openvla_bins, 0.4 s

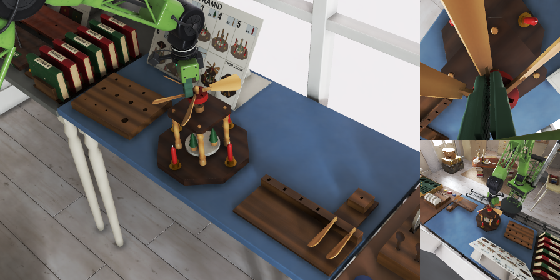R -58 -119 1554, 5 73 68, -27 -64 72, 4. Base. Camera 1950, -6 -73 -68

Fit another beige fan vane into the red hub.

128 128 128 128 127 127 47 128 128 128
